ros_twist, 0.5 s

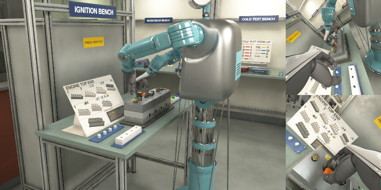R 365 125 182, 0 -2 -100, 100 0 0, 33, tips 16 14 125, 16 79 126, 6 45 63. L 270 397 265, 0 0 -100, -50 87 0, 32, tips 16 -23 124, 24 -70 125, 6 -70 125. Base. Camera -383 1492 572, 46 -85 -25, -88 -47 0

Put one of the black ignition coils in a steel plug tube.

right_twist: {linear: {x: 0.000, y: 0.000, z: 0.000}, angular: {x: 0.00, y: 0.00, z: 0.00}}
right_gripper: {position: 0.038}
right_thumb: {thumb_x: -0.004, thumb_y: -0.043, thumb_z: 0.005}
right_index: {index_x: -0.004, index_y: 0.040, index_z: 0.004}
right_middle: {middle_x: 0.000, middle_y: 0.000, middle_z: 0.000}
left_twist: {linear: {x: 0.000, y: 0.000, z: 0.000}, angular: {x: 0.00, y: 0.00, z: 0.00}}
left_gripper: {position: 0.032}
left_thumb: {thumb_x: 0.000, thumb_y: 0.000, thumb_z: 0.000}
left_index: {index_x: 0.000, index_y: 0.000, index_z: 0.000}
left_middle: {middle_x: 0.000, middle_y: 0.000, middle_z: 0.000}
cmd_vel: {linear: {x: 0.000, y: 0.000}, angular: {z: 0.000}}
